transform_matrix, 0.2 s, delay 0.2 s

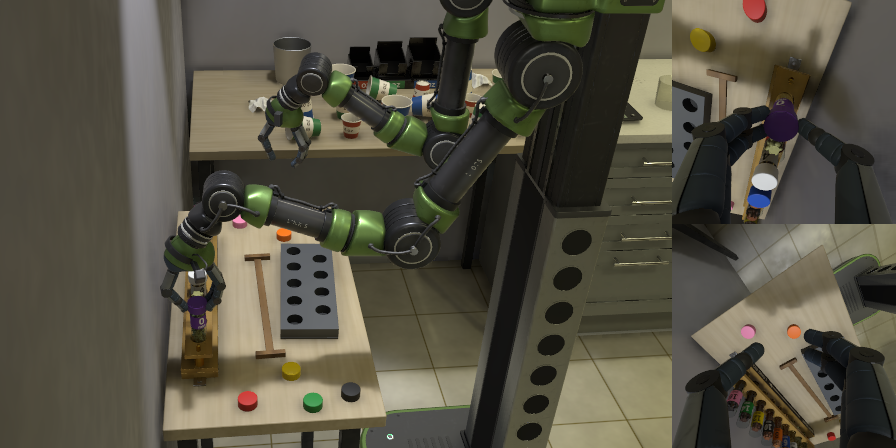R 446 -297 1073, 0 0 -100, -90 44 0, 43, tips 0 -31 146, 12 30 146, -12 30 146. L 652 185 1028, -4 -1 -100, 98 17 -4, 27, tips 0 21 145, 12 -23 146, -12 -23 146. Base. Camera 591 1386 1984, -14 -83 -54, -99 13 4
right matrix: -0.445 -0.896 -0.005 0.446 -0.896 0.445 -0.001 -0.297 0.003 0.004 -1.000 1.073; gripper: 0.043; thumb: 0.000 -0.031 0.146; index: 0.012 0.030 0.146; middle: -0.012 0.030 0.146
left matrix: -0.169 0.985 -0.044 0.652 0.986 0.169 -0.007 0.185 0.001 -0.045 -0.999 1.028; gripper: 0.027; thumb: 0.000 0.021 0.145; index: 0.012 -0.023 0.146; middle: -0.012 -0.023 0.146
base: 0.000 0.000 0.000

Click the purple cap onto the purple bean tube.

right matrix: -0.445 -0.896 -0.005 0.446 -0.896 0.445 0.000 -0.297 0.003 0.004 -1.000 1.073; gripper: 0.044; thumb: 0.000 -0.031 0.145
left matrix: -0.169 0.985 -0.044 0.652 0.986 0.169 -0.007 0.185 0.001 -0.044 -0.999 1.020; gripper: 0.011; thumb: 0.000 -0.016 0.123; index: 0.012 0.010 0.130; middle: -0.012 0.010 0.130
